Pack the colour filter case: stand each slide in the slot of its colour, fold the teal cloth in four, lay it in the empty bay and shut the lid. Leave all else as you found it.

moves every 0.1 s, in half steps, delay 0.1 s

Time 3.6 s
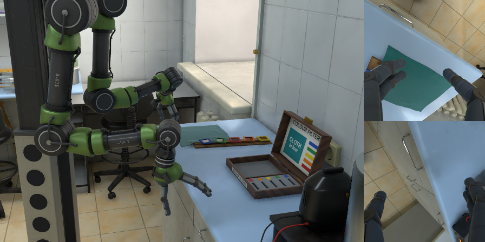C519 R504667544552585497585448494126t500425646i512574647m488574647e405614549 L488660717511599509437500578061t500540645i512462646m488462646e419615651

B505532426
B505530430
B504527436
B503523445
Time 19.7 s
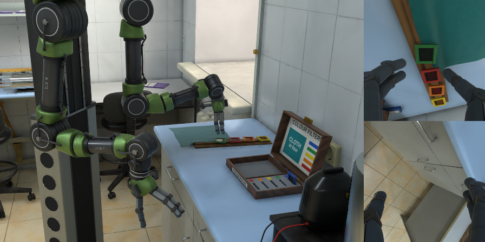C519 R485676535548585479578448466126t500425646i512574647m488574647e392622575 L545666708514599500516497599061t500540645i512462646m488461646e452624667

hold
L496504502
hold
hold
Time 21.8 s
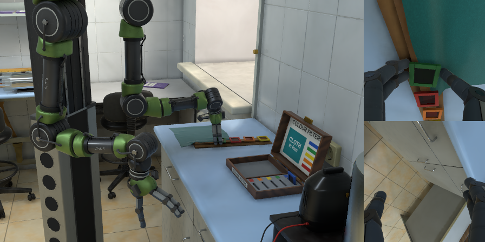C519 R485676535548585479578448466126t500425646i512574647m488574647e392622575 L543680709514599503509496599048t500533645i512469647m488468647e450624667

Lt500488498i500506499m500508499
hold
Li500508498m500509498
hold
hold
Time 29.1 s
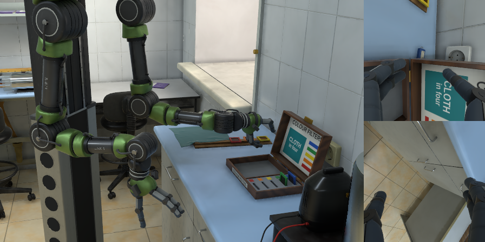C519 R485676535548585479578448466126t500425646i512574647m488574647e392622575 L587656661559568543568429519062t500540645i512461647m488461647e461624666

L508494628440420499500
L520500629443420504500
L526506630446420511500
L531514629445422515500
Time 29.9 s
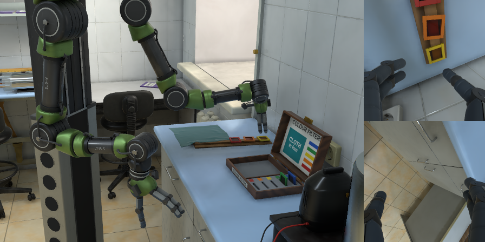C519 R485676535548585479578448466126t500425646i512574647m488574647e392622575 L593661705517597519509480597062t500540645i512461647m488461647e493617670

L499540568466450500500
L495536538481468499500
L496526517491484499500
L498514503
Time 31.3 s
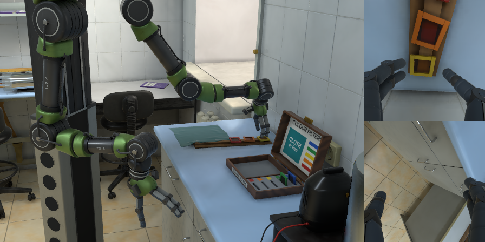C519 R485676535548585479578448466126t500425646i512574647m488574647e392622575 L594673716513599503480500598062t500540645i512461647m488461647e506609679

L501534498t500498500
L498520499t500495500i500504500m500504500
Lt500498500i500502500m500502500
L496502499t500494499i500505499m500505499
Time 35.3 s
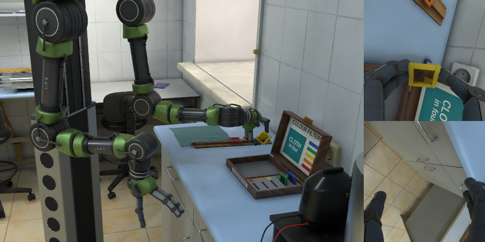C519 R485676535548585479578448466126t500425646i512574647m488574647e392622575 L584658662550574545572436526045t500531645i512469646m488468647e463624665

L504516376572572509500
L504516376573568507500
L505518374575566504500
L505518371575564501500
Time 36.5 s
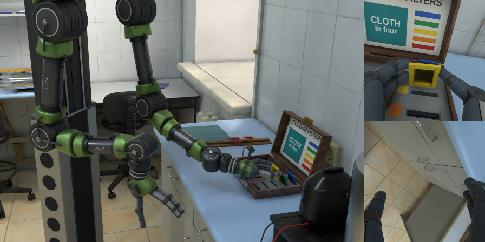C519 R485676535548585479578448466126t500425646i512574647m488574647e392622575 L585667601594519529530497405045t500531645i512469646m488468647e470622655

hold
hold
L499500502500500500500
hold
hold
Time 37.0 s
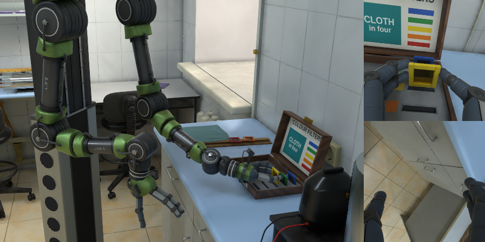C519 R485676535548585479578448466126t500425646i512574647m488574647e392622575 L585669599595519527527499404045t500531645i512469646m488468647e470622654

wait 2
L498498503
L499498504
Li500507499m500509498
hold
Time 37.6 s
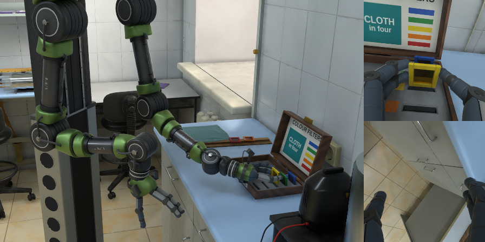C519 R485676535548585479578448466126t500425646i512574647m488574647e392622575 L585669599595519527527500404045t500531645i512469646m488468647e470622654

hold
L496502502500500497500
L496506502501502496500
L496510502
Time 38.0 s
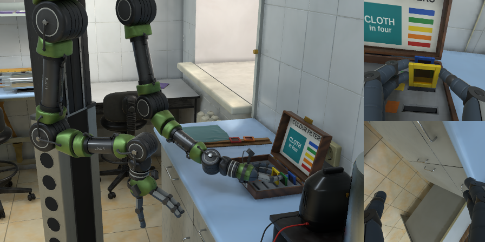C519 R485676535548585479578448466126t500425646i512574647m488574647e392622575 L585669599595518527527499404045t500531645i512469646m488469646e470622654

L497510500
L499510502
L499510502
L499510502
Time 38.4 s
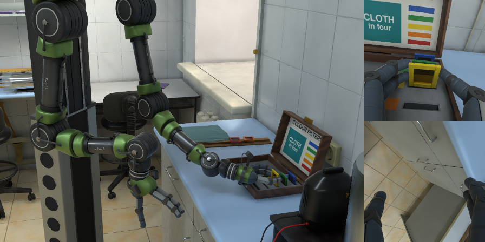C519 R485676535548585479578448466126t500425646i512574647m488574647e392622575 L585671599595517526527499404045t500531645i512469646m488469646e471622654

L497510500
hold
L499502502
L499500502
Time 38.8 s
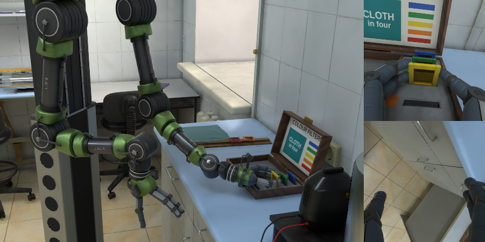C519 R485676535548585479578448466126t500425646i512574647m488574647e392622575 L585673599595517526527499404045t500531645i512469646m488469646e472622653

hold
hold
Lt500493499i500505500m500507499
Lt500498500i500502500m500502500
Lt500501500i500499500m500499500
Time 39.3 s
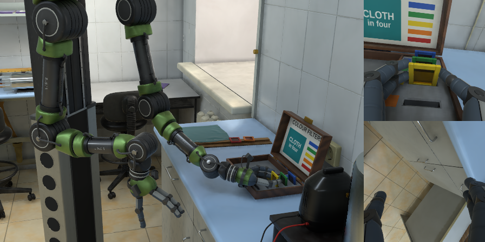C519 R485676535548585479578448466126t500425646i512574647m488574647e392622575 L585673599595517526527499404046t500531645i512468647m488468647e472622653

Lt500502500i500498500m500498500
Lt500503500i500497500m500497500
Lt500503500i500496500m500496500
Lt500503500i500497500m500497500
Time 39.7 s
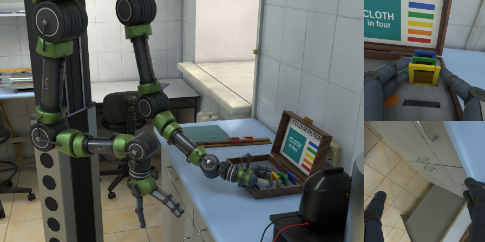C519 R485676535548585479578448466126t500425646i512574647m488574647e392622575 L585673599595517526527499404051t500534645i512466647m488466647e472622653

Lt500503500
L497496500t500504500i500498500m500498500
L490478498i500498500
L485460504494498501500t500503500i500497500m500497500
L495450543475484504500m500498500
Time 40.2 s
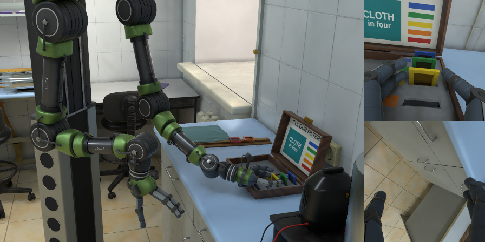C519 R485676535548585479578448466126t500425646i512574647m488574647e392622575 L585672599595517526527499404058t500538645i512463647m488463647e471622653

L508452589455466508500
L519462623439454511500
L518472635431448511500
L514480637428446508500
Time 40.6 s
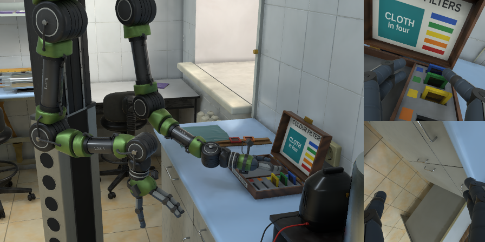C519 R484676535548585479578448466126t500425646i512574647m488574647e392622575 L585664611589528536542480411061t500540645i512461647m488461647e466623659

L509484633428444505500
L501486630427442503500
L495488629428442501500
L492488626428440498500
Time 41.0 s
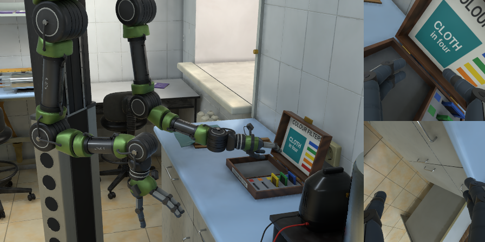C519 R485676535548585479578448466126t500425646i512574647m488574647e392622575 L587662635573550546568450446061t500540645i512461647m488461647e462624664

L490486625426438497500
L486486625427436495500
L484484623430434495500
L481484624433430495500
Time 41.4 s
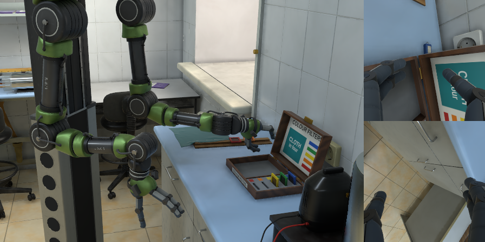C519 R485676535548585479578448466126t500425646i512574647m488574647e392622575 L585661657557570542577437501061t500540645i512461647m488461647e460624666

L481484624436428497500
L482488627440426502500
L484492631443426509500
L487498633447426516500
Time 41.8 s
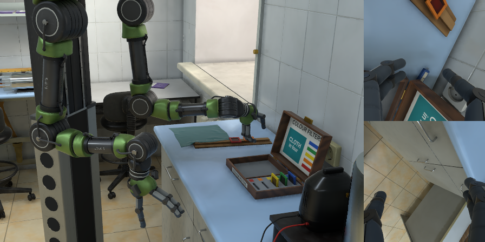C519 R485676535548585479578448466126t500425646i512574647m488574647e392622575 L582659679543585532563447556061t500540645i512461647m488461647e462624667

L489506631451428522500
L489518624450428523500
L488528614452430520500
L487536591459438513500
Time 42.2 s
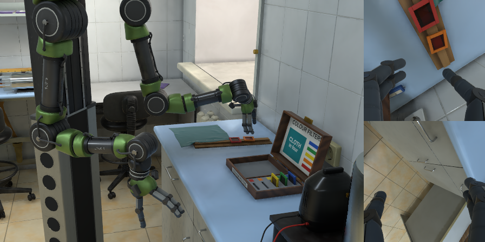C519 R485676535548585479578448466126t500425646i512574647m488574647e392622575 L579660702522596516533477591061t500540645i512461647m488461647e476622670

L487540564469450505500
L488536535482468502500
L491526516493484500500
L497514505
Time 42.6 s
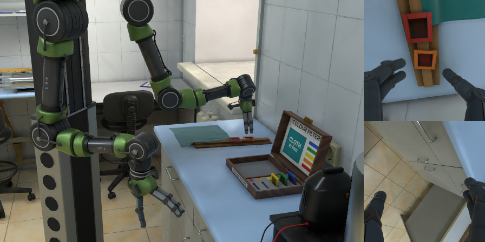C519 R485676535548585479578448466126t500425646i512574647m488574647e392622575 L577668714514599500502500600061t500540645i512461647m488461647e485619676

hold
hold
L498498499500500500500
hold
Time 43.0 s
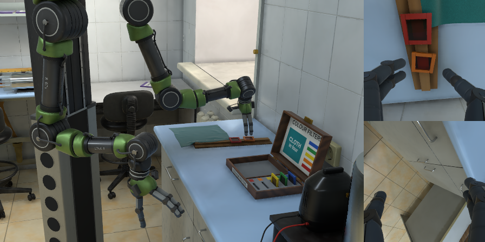C519 R485676535548585479578448466126t500425646i512574647m488574647e392622575 L577670715514599500500500600061t500540645i512461647m488461647e486619676

L496502499
L497524498
L497546498t500499500i500501500m500501500
L497552498
L498544499t500497500i500503500m500503500
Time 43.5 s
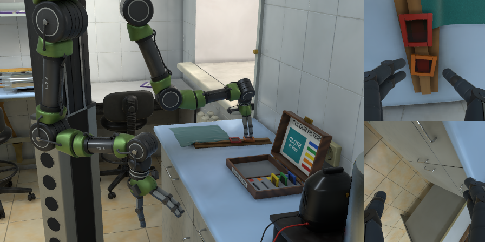C519 R485676535548585479578448466126t500425646i512574647m488574647e392622575 L577673715514599500500500600061t500540645i512461647m488461647e486619676

L498528499t500496500
L498516499t500498500m500502500
hold
hold
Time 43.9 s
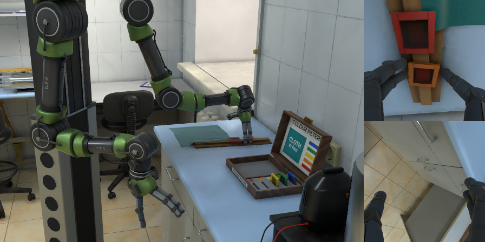C519 R485676535548585479578448466126t500425646i512574647m488574647e392622575 L577680715514599500500500600056t500536645i512463647m488464647e486619676

hold
Lt500495500i500505500m500505500
hold
Lt500495500i500505500m500505500
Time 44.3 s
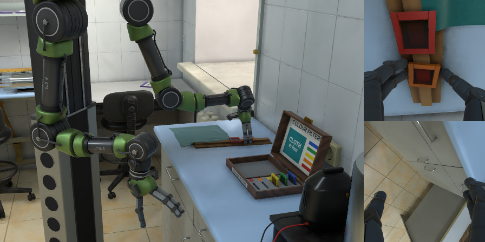C519 R485676535548585479578448466126t500425646i512574647m488574647e392622575 L577680715514599500500500600052t500535645i512465647m488466647e486619676

Lt500495500i500505500m500505500
Lt500501500i500505500m500501500
Lt500498500i500502500m500502500
Lt500494499i500504499m500505499
Lt500489498i500506499m500507499
Lt500489497i500507498m500508498
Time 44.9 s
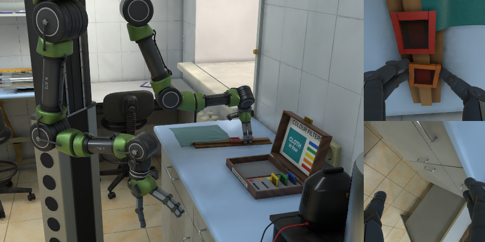C519 R485676535548585479578448466126t500425646i512574647m488574647e392622575 L577680715514599500500500600047t500532646i512468647m488468647e486619676

Lt500489497i500508498m500509498
Lt500490498i500509498
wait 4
L497498498
hold
hold
hold
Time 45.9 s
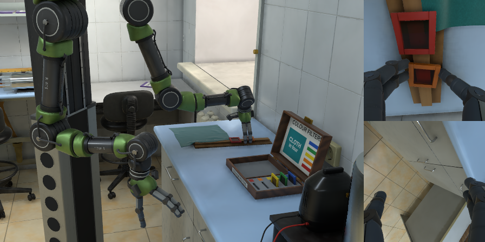C519 R485676535548585479578448466126t500425646i512574647m488574647e392622575 L577680715514599500500500600045t500531645i512468646m488469647e485619676

L498482499
L499464494503504500500
L501438471514524498500
L501424442529548496500
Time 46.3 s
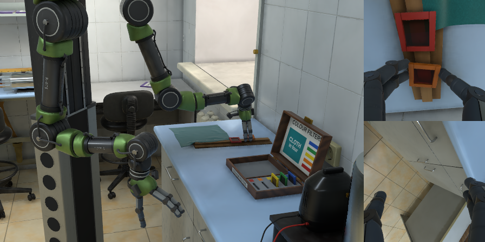C519 R485676535548585479578448466126t500425646i512574647m488574647e392622575 L577677714514599500502499600045t500531645i512468646m488469647e485619676

L497426410542564493500
L493438388551570487500
L486454373555572485500
L485464365556572483500
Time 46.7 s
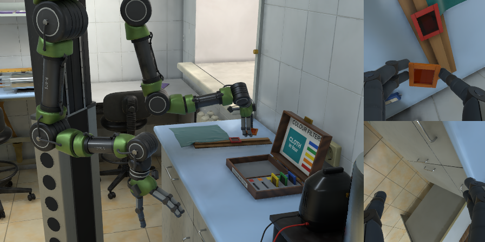C519 R485676535548585479578448466126t500425646i512574647m488574647e392622575 L577665699523596519537474589045t500531645i512468646m488469647e474623670

L487474362556572486500
L490482361557574489500
L493490363559574493500
L497498366561572496500
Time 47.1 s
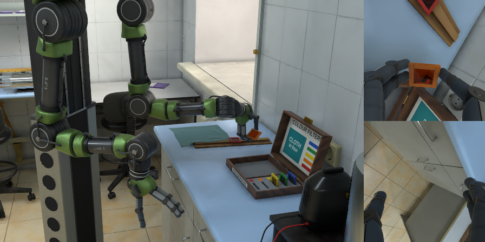C519 R485676535548585479578448466126t500425646i512574647m488574647e392622575 L576660675542583537566444551045t500531645i512468646m488469647e459624667

L500504368565570502500
L501508369568568504500
L503510370570566505500
L504512373571564503500
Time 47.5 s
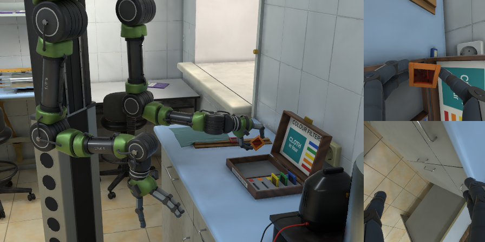C519 R485676535548585479578448466126t500425646i512574647m488574647e392622575 L577660652559567546577436495045t500531645i512468646m488469647e455625669

L504514373572562502500
L501516374575560501500
L499518372574558498500
L498518371576556497500
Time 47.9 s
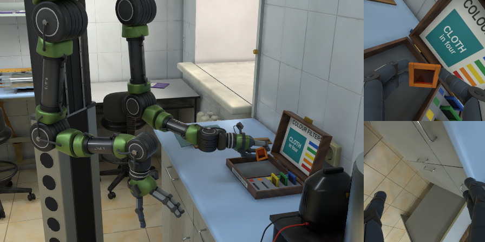C519 R485676535548585479578448466126t500425646i512574647m488574647e392622575 L578661630575546547566452442045t500531645i512468646m488469647e458624666

L493522371575554494500
L490524371572552492500
L489526390560544491500
L489526414546534493500
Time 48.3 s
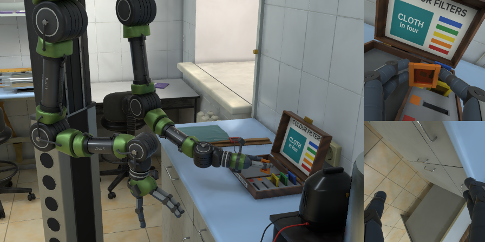C519 R485676535548585479578448466126t500425646i512574647m488574647e392622575 L577665606590523536540485410045t500531645i512468646m488469647e463624661

L492522448529522496500
L495518472517512497500
L498512489
hold
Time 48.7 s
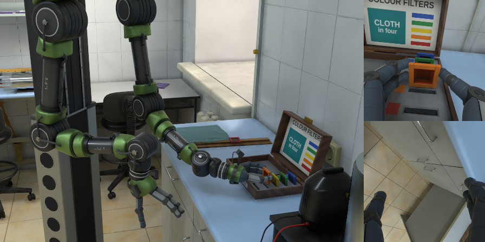C519 R485676535548585479578448466126t500425646i512574647m488574647e392622575 L576668597595515528528501404045t500531645i512468646m488469647e466623656

L497500500499502502500
hold
hold
hold
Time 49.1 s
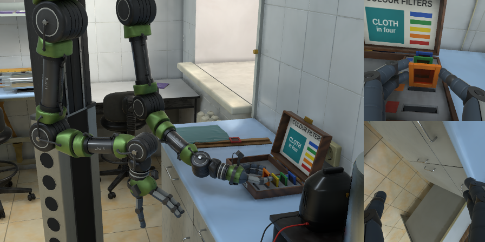C519 R485676535548585479578448466126t500425646i512574647m488574647e392622575 L576669596595515527527501404045t500531645i512468646m488469647e466623656

hold
hold
L500500503
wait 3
L498502503
L497506505500502500500
